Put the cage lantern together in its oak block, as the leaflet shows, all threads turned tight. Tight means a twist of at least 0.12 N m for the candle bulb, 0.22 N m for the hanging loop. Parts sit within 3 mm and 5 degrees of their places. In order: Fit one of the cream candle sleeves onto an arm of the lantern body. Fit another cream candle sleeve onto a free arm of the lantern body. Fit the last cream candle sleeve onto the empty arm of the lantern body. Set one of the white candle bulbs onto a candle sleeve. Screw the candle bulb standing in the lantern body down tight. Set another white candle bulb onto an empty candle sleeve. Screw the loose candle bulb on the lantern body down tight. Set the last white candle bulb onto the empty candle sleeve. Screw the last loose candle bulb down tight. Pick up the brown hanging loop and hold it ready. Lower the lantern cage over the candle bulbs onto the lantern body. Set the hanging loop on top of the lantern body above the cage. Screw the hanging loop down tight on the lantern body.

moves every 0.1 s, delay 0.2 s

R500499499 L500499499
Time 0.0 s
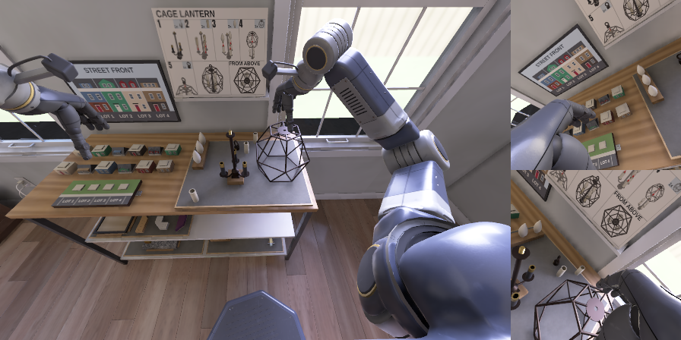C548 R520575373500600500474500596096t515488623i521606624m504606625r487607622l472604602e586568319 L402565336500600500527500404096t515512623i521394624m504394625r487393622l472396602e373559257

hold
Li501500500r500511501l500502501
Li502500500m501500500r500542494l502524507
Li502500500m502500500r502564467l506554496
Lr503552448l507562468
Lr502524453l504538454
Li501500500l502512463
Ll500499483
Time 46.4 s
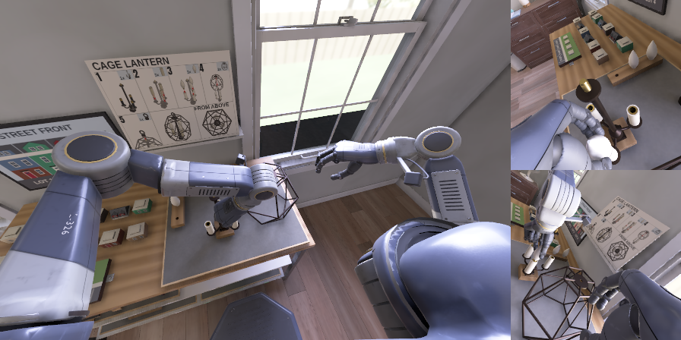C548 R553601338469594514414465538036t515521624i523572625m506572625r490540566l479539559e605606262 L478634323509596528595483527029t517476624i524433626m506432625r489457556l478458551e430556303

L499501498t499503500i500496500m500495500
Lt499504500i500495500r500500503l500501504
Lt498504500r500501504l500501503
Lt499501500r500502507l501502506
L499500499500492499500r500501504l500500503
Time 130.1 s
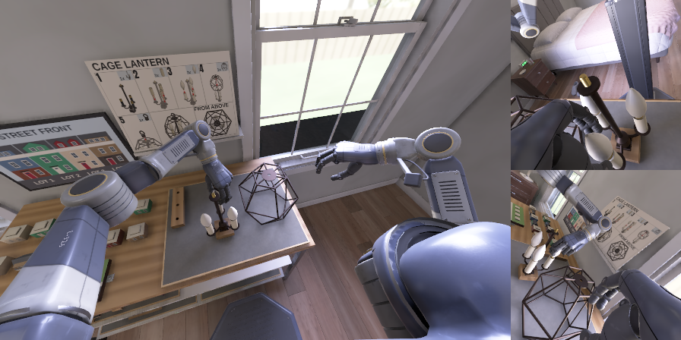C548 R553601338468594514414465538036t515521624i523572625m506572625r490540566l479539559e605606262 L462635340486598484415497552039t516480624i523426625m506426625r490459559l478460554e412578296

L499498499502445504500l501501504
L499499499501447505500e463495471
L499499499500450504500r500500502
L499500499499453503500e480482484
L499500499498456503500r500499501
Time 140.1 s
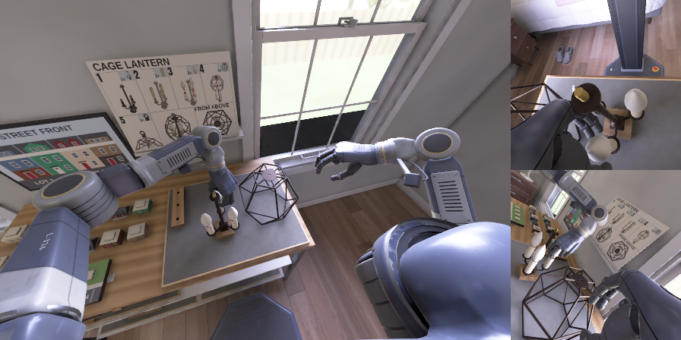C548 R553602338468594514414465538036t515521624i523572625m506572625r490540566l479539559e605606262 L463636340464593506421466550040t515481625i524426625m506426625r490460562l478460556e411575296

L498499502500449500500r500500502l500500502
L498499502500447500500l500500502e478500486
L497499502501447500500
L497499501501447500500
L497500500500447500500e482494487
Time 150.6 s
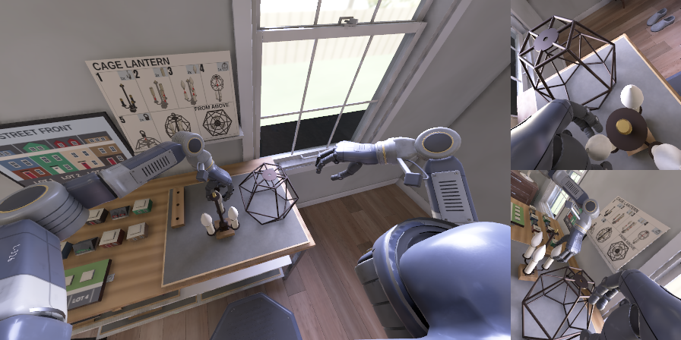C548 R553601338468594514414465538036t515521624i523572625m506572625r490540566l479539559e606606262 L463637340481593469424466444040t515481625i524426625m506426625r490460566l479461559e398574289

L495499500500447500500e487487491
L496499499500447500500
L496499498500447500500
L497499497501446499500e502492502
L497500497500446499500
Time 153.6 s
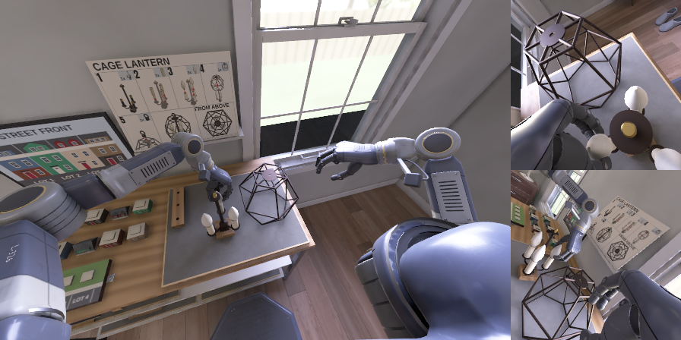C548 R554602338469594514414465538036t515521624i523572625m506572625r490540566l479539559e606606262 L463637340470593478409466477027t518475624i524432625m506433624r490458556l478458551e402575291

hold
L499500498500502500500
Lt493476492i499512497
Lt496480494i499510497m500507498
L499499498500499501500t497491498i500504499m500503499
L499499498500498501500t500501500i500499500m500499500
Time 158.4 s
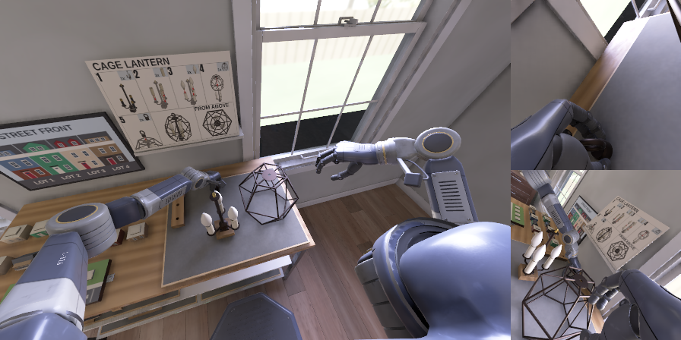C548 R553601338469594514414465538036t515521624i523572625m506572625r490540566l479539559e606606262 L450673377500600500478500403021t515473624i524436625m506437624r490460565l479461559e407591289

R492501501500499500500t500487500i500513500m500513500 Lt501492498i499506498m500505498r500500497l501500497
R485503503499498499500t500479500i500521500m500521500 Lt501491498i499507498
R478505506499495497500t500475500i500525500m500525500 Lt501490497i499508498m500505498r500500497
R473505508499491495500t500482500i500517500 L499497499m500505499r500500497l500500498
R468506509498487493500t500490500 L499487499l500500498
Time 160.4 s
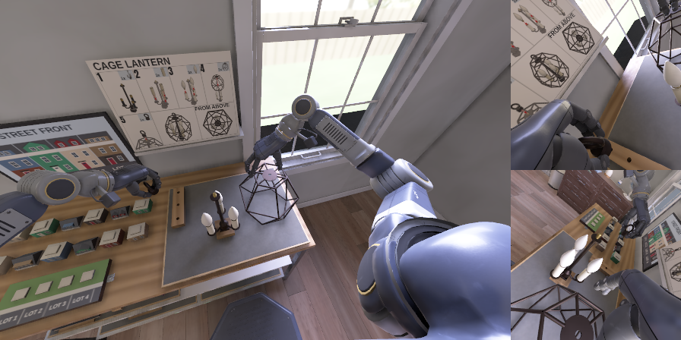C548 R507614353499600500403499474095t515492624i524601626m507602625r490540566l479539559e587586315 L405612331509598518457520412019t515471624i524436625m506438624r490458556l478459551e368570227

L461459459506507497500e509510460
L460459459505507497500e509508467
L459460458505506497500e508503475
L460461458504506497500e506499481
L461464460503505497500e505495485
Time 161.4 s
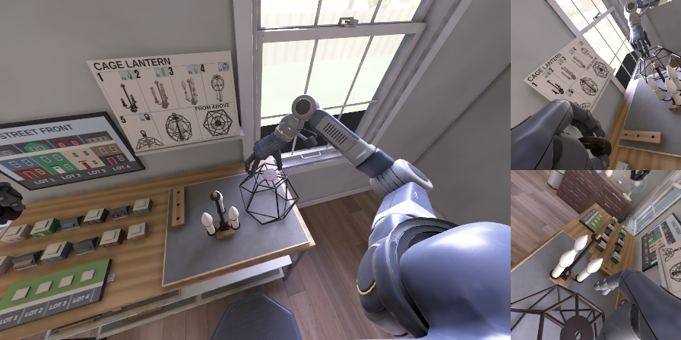C548 R507613353499600500403499474095t515492624i524601626m507602625r490540566l479539559e587586315 L369581295519594528446534423019t515472624i524436625m506438624r490458556l478459551e375571199

L501499499
hold
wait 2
R502499499
R503499499
L502498499
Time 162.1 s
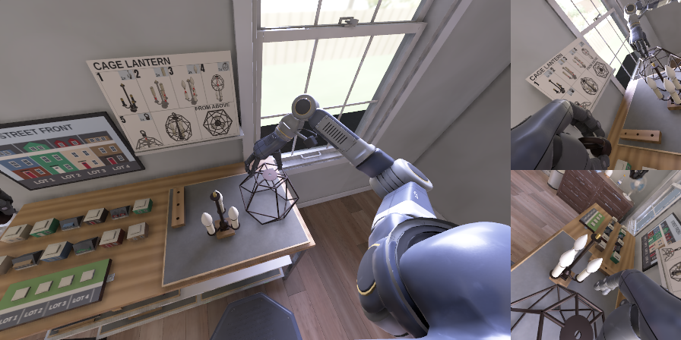C548 R507613353499600500403499474095t515492624i524601626m507602625r490540566l479539559e587586315 L368581294519594528446534423019t515472624i524436625m506438624r490458556l478459551e375571199

hold
hold
R501500499 Li499509497m500506498r500499500
R501503500500500499500
R502509501
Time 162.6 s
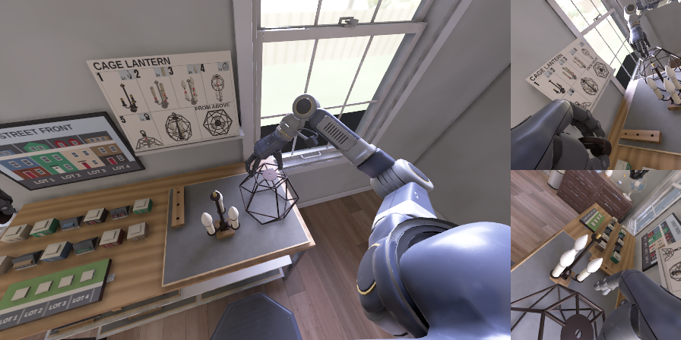C548 R508613353499600500403500474095t515492624i524601626m507602625r490540566l479539559e587586315 L368581294519594528446534423019t515471624i524436625m506438624r490457556l478459551e375571199

R503515501
R502519500
R501518499
R501515499e500504498
R501509499t500509500i500495499m500491500
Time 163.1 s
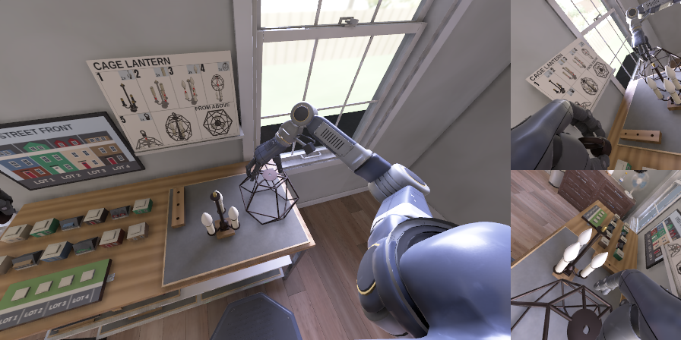C548 R508622354500600500403500474095t515492624i524601626m507602625r490540566l479539559e586590314 L368581294519594528446534423019t515471624i524437625m506438625r490457556l478459551e375571199

Rt500513500i500491499m500488500
R501502499i500491499m500488500
R501502499500500500500t499497500i500494500m500488500
R500502499t499507501i500496501m500498500
R500503499t500523500i500490501m500494499r500500498l500500498
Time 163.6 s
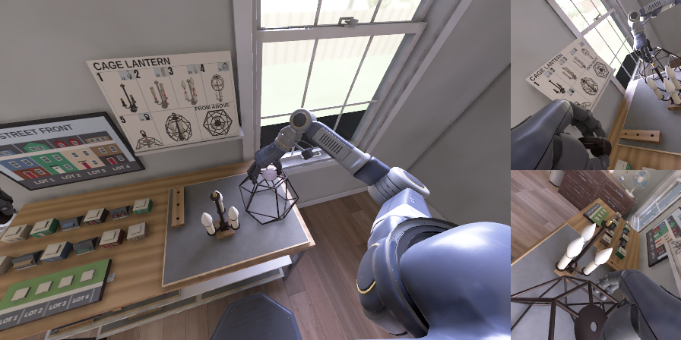C548 R508625354500600500403500474077t515497624i523593625m506587625r490540566l479539559e587591313 L368581294519594528446534423019t515471624i524437625m506438625r490457556l478459551e375571199

Rt502539497i499485501m500489498r500500497
R501502499t501541495i499481500m499486498l501500497
R501501499t502537494i499476499m499485498r500500497
Rt502536494r500500497l501500498
Rt502536494l500500498
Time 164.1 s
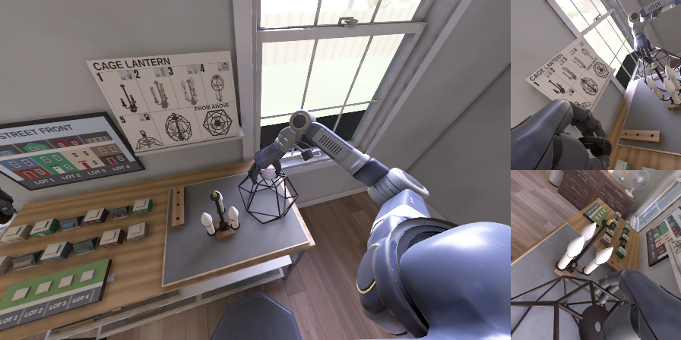C548 R508625354500600500403500474066t516507624i524591625m506583624r490540563l479540557e586591313 L368581294519594528446534423019t515471624i524437625m506438625r490457556l478459551e375571199

Rt502537494r500500497l500500498
hold
Ri499480500r500501497l500501498
hold
R500495499 Lt502483495i498508498m499505498
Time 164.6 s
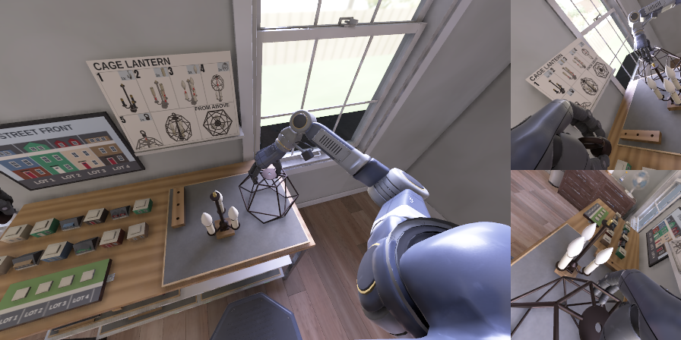C548 R508625354500600500403500474065t516506624i524589625m506582624r490540559l479540554e586591313 L368581294519594528446534423019t515471624i524437625m506438625r490457556l478459551e375571199

R499484499m500487498r500501498l500501498
R499467499500501500500
R501453498500502500500e501476509
R501444498501504500500r500501499e501470510
R500441498501506500500e500468510
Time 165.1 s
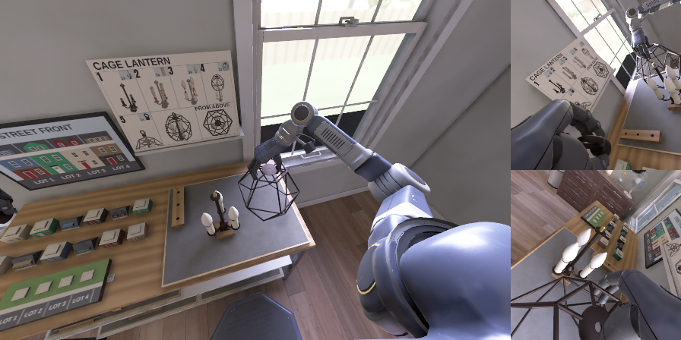C548 R508614353500600499403500476065t516506624i524590625m507583624r490541557l478541551e587586315 L368581294519594528446534423019t515471624i524436625m505437625r490457556l478459551e375571198

R498441498500508500500e499467509
R497441498500509500500e496466509
R495441497500510500500e494465508
R494442496500510500500e493463507 L501500499e500498500
R490443496500510500500e490462506 Le499500502
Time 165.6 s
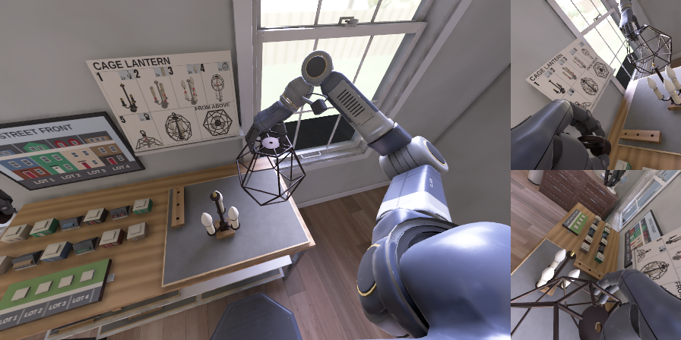C548 R506582353500600500400500490065t516506624i524590625m507583624r490542556l478541551e586568319 L368581294519594528446534423019t515471624i524436625m505437625r490457556l478459551e375571199

R485445494500510500500e484461507
R476449491500509500500e479462507
R466457488500509500500e472470509
R459469483501510500500e468482511
R454484477501510500500e469485509
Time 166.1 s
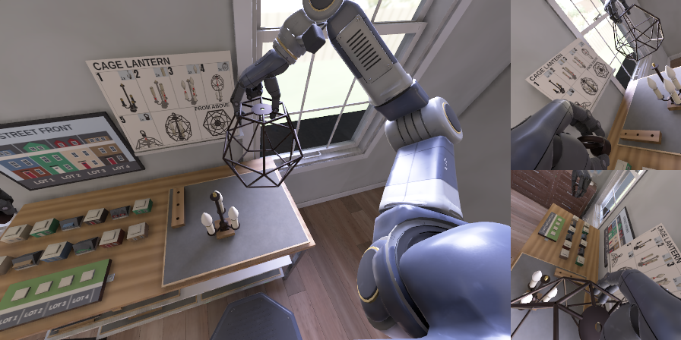C548 R492553349500600499401500511065t516506624i524590625m507583624r490542556l478541551e577549323 L368581294519594528446534423019t515471624i524436625m505437625r490457556l478459551e375571199

R454498472500509500500e476486505
R458509467500508500500e479490504
R464516466500507500500e482495504
R471519469500505500500e485497503
R480518475
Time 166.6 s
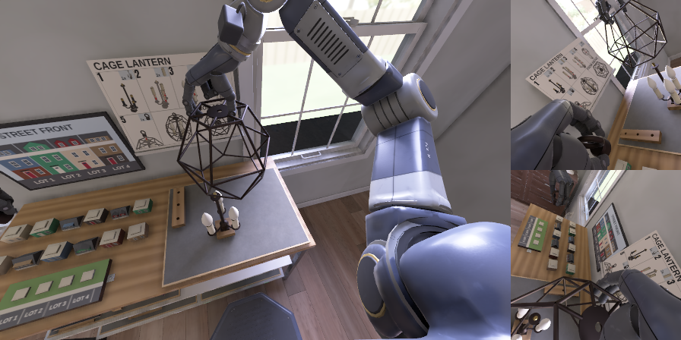C548 R469557333500600500403500525065t516506624i524590625m507583624r490542556l478541551e564543327 L369581294519594528446534423019t515471624i524436625m505437625r490457556l478459551e375571199

R488516483500501501500
R494518491
R499524496
R502524498 Lt501484495i499510497
R503520499e504509501
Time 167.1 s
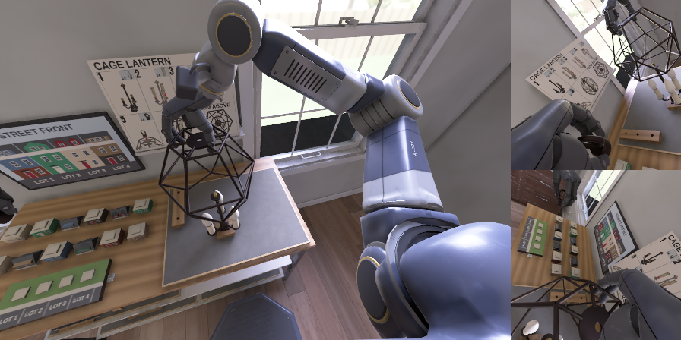C548 R463567327499600500404499527065t516506624i524590625m507583624r490542556l478541551e561546328 L369581294519594528446534423019t515471624i524436625m505437625r490457556l478459551e375571199

R502512499e503503500
Re500500500
hold
R502498499
R502498499
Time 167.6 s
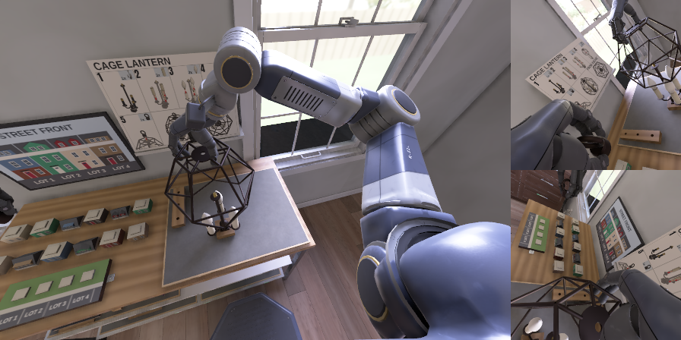C548 R463574327499600500404499527065t516506624i524590625m507583624r490542556l478541551e563549329 L369581294519594528446534423019t514471624i524436625m505437625r490457556l478459551e375571199

hold
R502499499
R501506498500503500500
R501515498500505500500
R501524498500504500500
R501530499500502500500
R502534499500501500500e505516501
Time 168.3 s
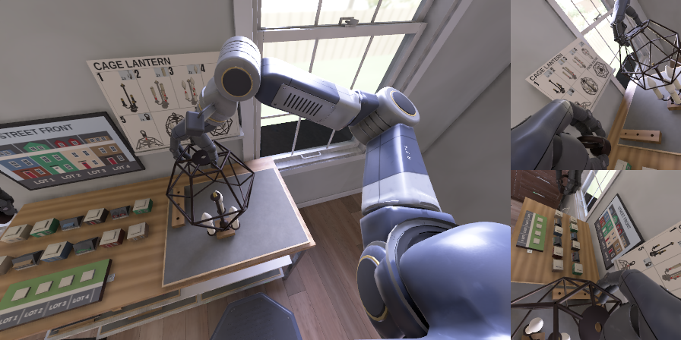C548 R463579327499600500405499531065t516506624i524590625m507583624r490542556l478541551e564552329 L369581294519594528446534423019t514471624i524436625m505437625r490457556l478459551e375571199

R502535499e505518501
R502536498e504518500
R501535498e503518501
R501532499e502517500 Le500497500
R501526499e502513500
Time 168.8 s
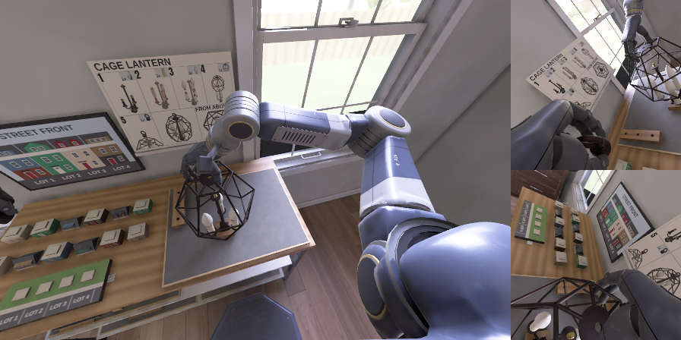C548 R463601327499600499405499533065t516506624i524590625m507583624r490542556l478541551e566562329 L369581294520594528446534423019t514471624i524436625m505437625r490457556l478459551e375571199

R502522499e501513499
R502512499e500509499
R501505499e500502500 Le499501503
hold
hold
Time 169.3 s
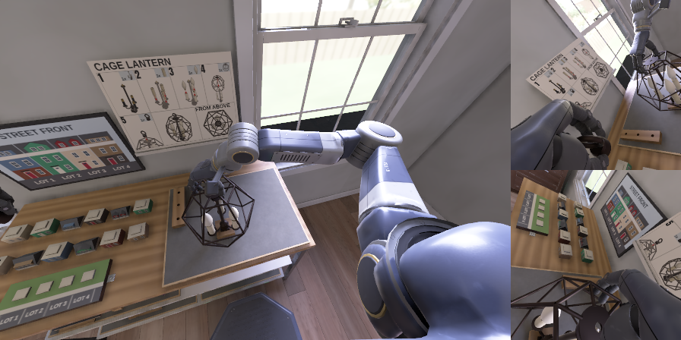C548 R463613327499600499405499532065t516506624i524590625m507583624r490542556l478541551e567569329 L369582294519594528446534423019t514471624i524436625m505437625r490457556l478459551e375572198

hold
R502499499t503537494i498479499r499501500
R502501499
R502501499
R502501499 Lt503484495i498510497m501505499
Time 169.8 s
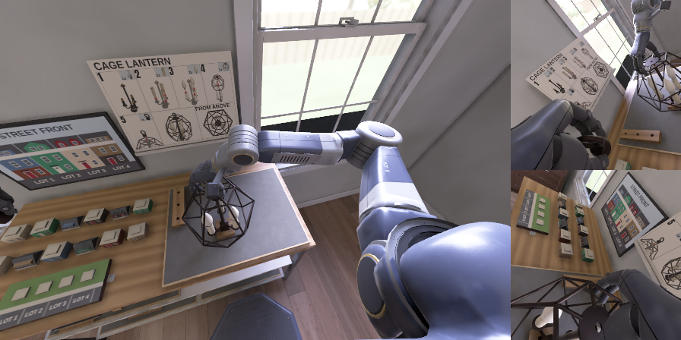C548 R463613327499600500405499532065t516506624i524590625m507583624r490542556l478541551e567568329 L369581294519594528446534423019t514471624i524436625m505437625r490457556l478459551e375571199

R501501499
R501502499
R501503499
R502503499
hold
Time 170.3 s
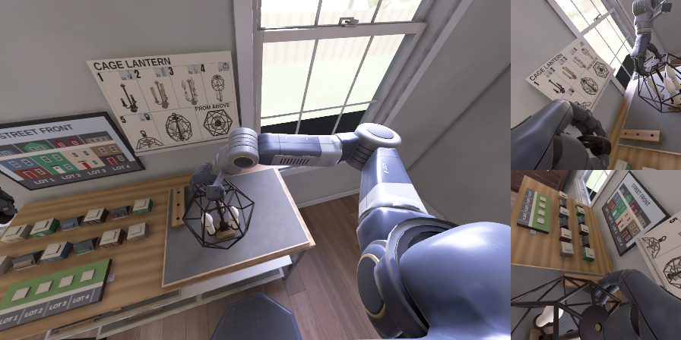C548 R463615327499600500405499532064t517506624i523589624m506583624r490543556l478541551e567569329 L369581294519594528446534423019t515471624i524436625m506437625r490457556l478459551e375571199

hold
hold
R501500499
R502503499501499500500
R502503499
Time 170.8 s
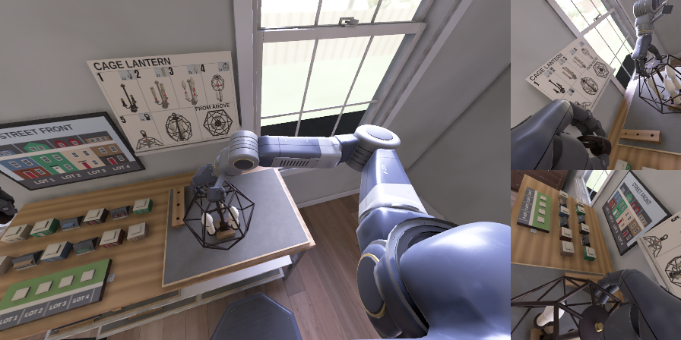C548 R463616327499600500405499532064t517506624i523589624m506583624r490543556l478541551e567570329 L369581294519594528446534423019t515471624i524436625m506437625r490457556l478459551e375571199

R501504499t501528497i499484500m500490499
R501502499500499500500t500509500i500495501m500496500
Rt500499500i500501500m500501500
Rt500499500i500502500m500502500
Rt500498500i500502500m500503500
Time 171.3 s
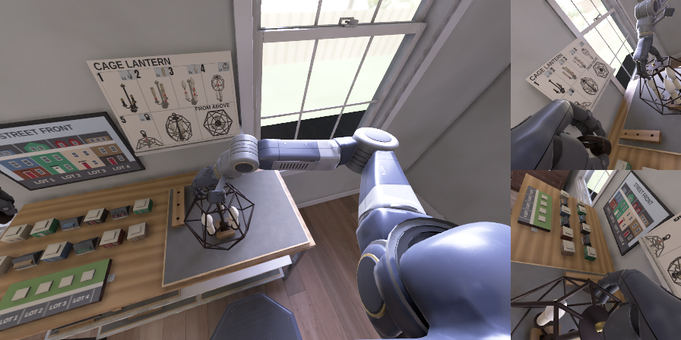C548 R463618327499600500405499531068t516504624i524591625m507584625r490543556l478541551e567571329 L369581294519594528446534423019t515471624i524436625m506437625r490457556l478459551e375571199

R502499500500501500500t500497500i500503500m500503500
R501498499t500490500i500510500m500514500r500499502l500500503
R501497499t499487500i499509501m500515501r500498506l500499503
R501496499t499491500i500504501r500499504l501498506
R500496500t499498500l501499503
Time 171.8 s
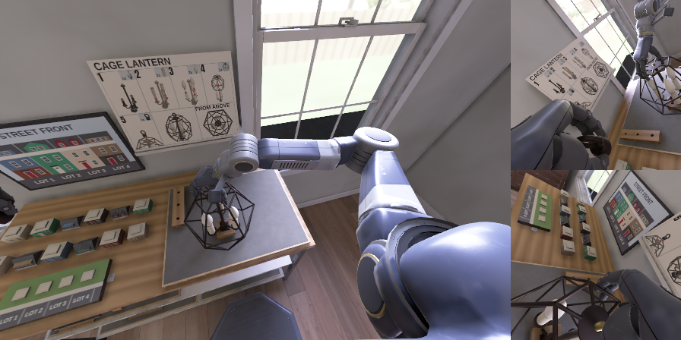C548 R463617327499600500405499532094t516492624i523603625m507599625r490541560l478541554e567571329 L369581294519594528446534423019t515471624i524436625m506437625r490457556l478459551e375571199

R500497500t500502501r500500502l500500503
Rl500500502
Rr500500502
Rt500501500r500500502
Rr500500502l501500501
R502497499r500500502 L504499500
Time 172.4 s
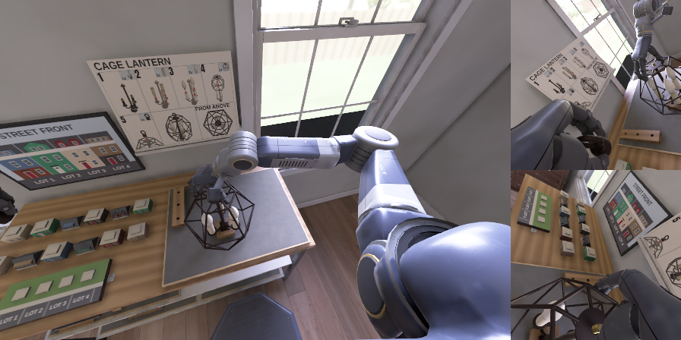C548 R463616328499600500405499532094t515492624i524601626m507601626r490541563l478540558e566571329 L369581294519594528446534423019t515471624i524436625m506437625r490457556l478459551e375571199

R501488499e499492501 L518502505500501501500
R502478499r500499501l500499501e499486501 L534506511499504501500
R509476500r500499501e505486499 L550509516498510502500
R518479501500500501500e516490496 L560512520497516504500
R535482504500500502500e535498487 L565513523496520505500e487496532
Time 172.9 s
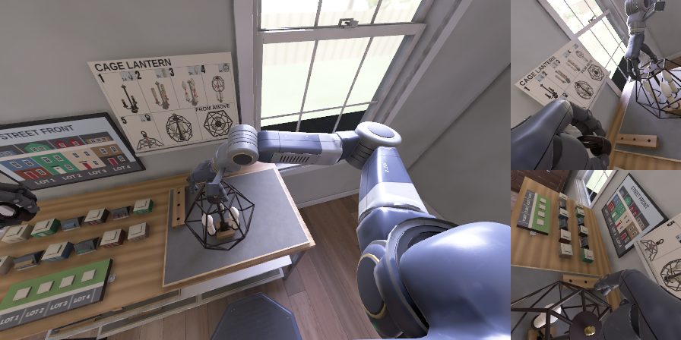C548 R465609328499600500405499532093t515493624i524601626m507601626r490540566l478539560e568566329 L385585299520595524437531429019t515471624i524436625m506437625r490457556l478459551e375572201

R551483506501501504500e554505476 L565512523496522506500e487491541
R562486507502502506500e563512463 L566511522497524507500e488490549
R567489507503502507500e565521450 L566513521497524507500e490491558
R568490507503502508500e559527440 L565513521498524507500e496490564
R567491507502503508500e549531434 L565513521499524507500t503484495m500506497e503490569
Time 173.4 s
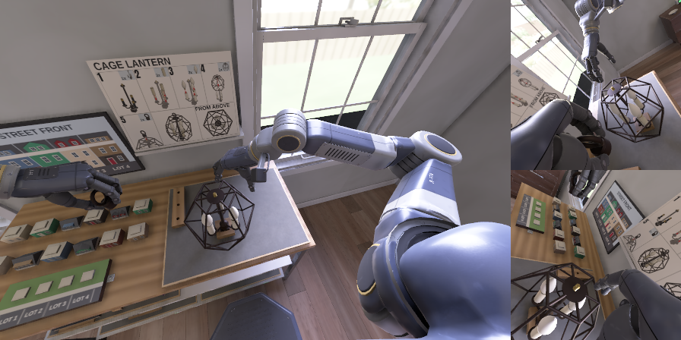C548 R490601331490599504406490534093t515493624i524601626m507601626r490540566l478539560e596570312 L416592310515598510412518457019t515471624i524436625m506437625r490457556l478459551e368568224

R567493507502503507500e536534432 L564513522499523507500e509491572
R568494508503502507500e524533433 L564513522500523506500e519491574
R568496508503502508500e513532437 L563513521500520505500e526493569
R567498508503502507500e504529447 L559512519501515505500e530495561
R565501507502502506500e499522458 L547509514501509503500e526498544
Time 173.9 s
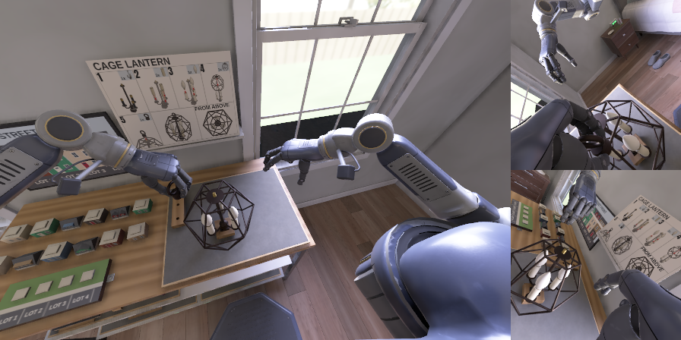C548 R526597335476596510411473537093t515493624i524601626m507601626r490540566l478539560e613588274 L451600322506600503400506498019t516471624i524436625m506437625r490457556l478459551e376563263

R560504506502501505500e496517470 L532508509501504501500e519501527
R544509504501501503500e496512482 L515509504e509504512
R526513503 L504509500e502505503
R511509501 L498506498
hold
